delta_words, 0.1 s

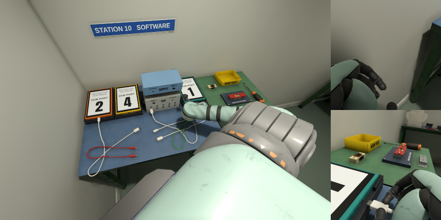R 209 627 510, -8 78 63, 98 -5 19, 3, tips 15 27 91, 15 47 93, 5 38 53. L -238 650 -78, 28 80 53, 95 -31 -4, 14, tips 14 -21 90, 14 -58 91, 5 -37 62. Base. Head -44 51. Camera 657, 2 80 60, 100 -3 0

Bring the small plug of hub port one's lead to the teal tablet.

R left 1 down 1 away 2 ccw 1 tipright 2 close 3t502519488i504481486m500500500 L right 0 open 1t500501500i500499500m499500501 B500500500 E501500
